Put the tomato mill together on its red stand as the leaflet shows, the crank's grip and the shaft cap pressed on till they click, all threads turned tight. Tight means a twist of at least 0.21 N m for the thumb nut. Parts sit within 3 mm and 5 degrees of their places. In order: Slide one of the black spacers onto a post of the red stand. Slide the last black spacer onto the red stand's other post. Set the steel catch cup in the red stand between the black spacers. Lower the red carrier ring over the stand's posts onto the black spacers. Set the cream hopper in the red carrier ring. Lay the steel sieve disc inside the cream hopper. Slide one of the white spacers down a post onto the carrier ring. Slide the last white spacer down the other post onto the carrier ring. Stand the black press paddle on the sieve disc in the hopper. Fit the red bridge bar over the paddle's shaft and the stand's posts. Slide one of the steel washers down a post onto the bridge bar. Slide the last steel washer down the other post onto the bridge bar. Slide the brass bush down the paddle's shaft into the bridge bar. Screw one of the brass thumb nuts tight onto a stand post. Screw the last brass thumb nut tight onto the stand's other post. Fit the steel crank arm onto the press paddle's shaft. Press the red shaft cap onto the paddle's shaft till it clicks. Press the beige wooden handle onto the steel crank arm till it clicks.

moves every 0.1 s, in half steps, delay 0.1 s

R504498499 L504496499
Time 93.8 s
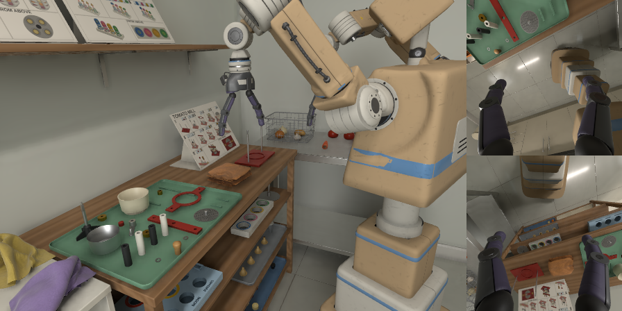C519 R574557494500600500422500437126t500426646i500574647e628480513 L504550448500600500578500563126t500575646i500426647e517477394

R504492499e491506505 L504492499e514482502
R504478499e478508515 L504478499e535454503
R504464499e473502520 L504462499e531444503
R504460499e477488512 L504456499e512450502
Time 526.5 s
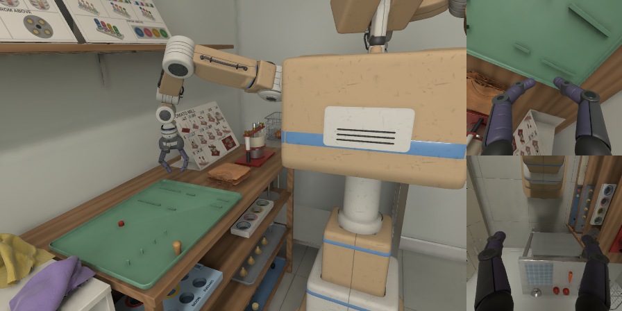C519 R620549503500600500412500547126t500426646i500574647e659471462 L437605511499599516400501492030t500524646i500477646e463502463

L471508456505438503500
L473508456504438501500
L471506454502438502500e504504485
L473506456503438504500e505484503
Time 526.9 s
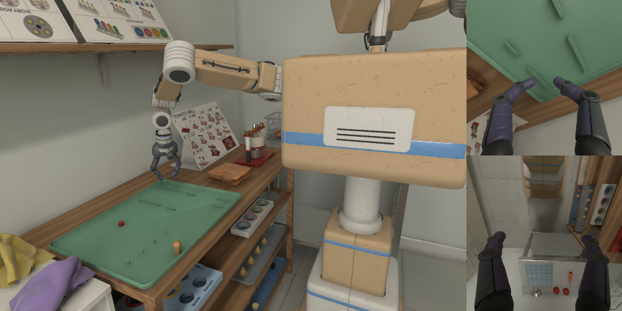C519 R620549503500600500412500547126t500426646i500574647e659471462 L430608502491598517414501449030t500524646i500477646e464505455

L473506458503438506500e502478514
L473506458503438506500e501478520
L473504456503440504500e497484523
L473504456503438504500e498498510
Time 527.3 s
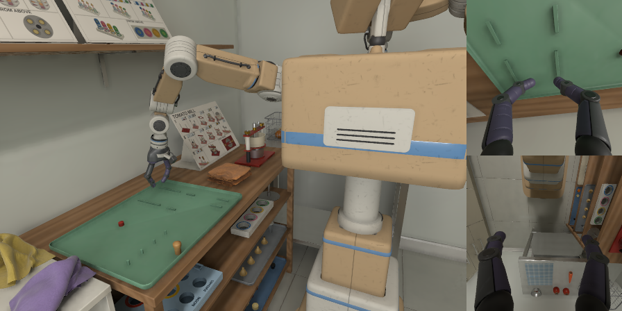C519 R620549503500600500412500547126t500426646i500574647e659471462 L424610493481597512446500416030t500524646i500477646e465501456

L473504456501438506500
L472504452501436506500
L472504452501436506500
L469504446501438504500
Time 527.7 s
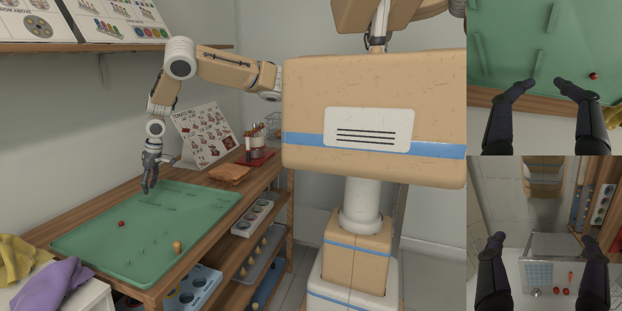C519 R620549503500600500412500547126t500426646i500574647e659472462 L418611484475597503488500401030t500524646i500477646e465502456

L464504439499440504500
L461504431499446504500
L463504429499450504500
L465504430497454505500
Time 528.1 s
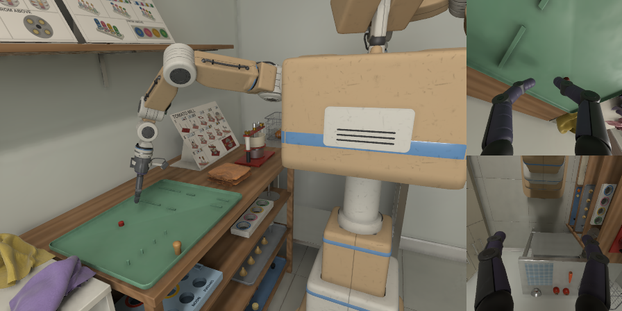C519 R620549503500600500412500547126t500426646i500574647e659471462 L410613471473596492531500405030t500524646i500477646e463507455

L468504436496458503500
L476502449498468502500
L484502462498476502500
L492502477498486502500
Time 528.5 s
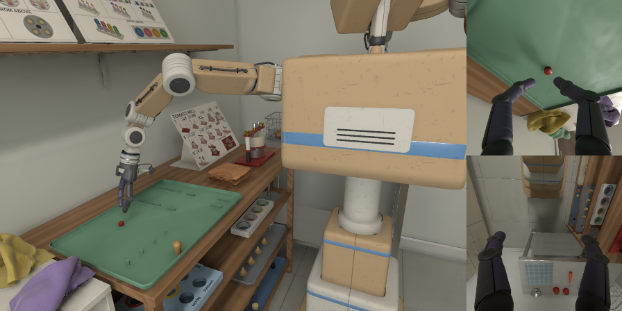C519 R620549503500600500412500547126t500426646i500574647e659471462 L403614458476595483558500419030t500524646i500477646e462513456

L498502490498492502500
hold
L502498500500500500500
hold
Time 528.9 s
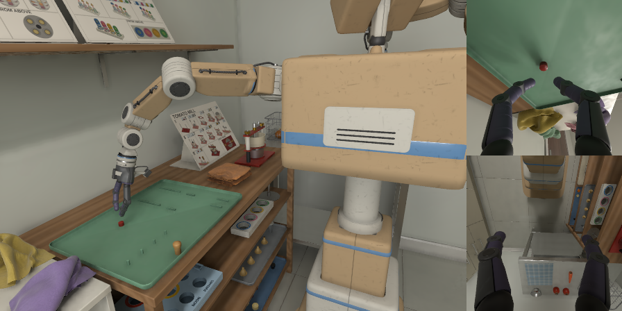C519 R620549503500600500412500547126t500426646i500574647e659471462 L401615455476595480564500423030t500524646i500477646e462515457

hold
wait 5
L501512496
L499526496
L499538496
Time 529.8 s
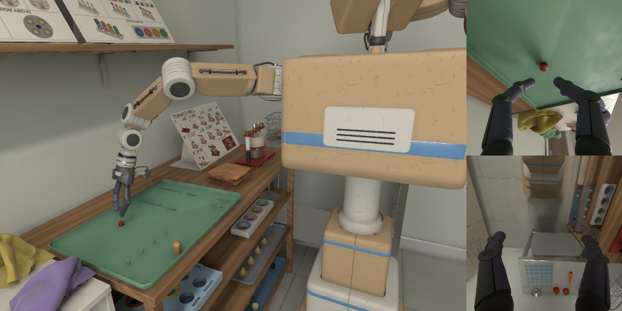C519 R620549503500600500412500547126t500426646i500574647e659471462 L401616455476595480564500423030t500524646i500477646e461516457

L500542498
L502534498
L502520498
L502508498
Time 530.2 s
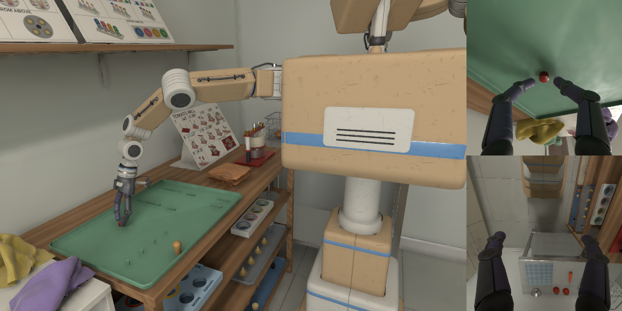C519 R620549503500600500412500547126t500426646i500574647e659471462 L401625455476595480564500423030t500524646i500477646e460524458

L502500500
hold
hold
Lt500495500i500504501
hold
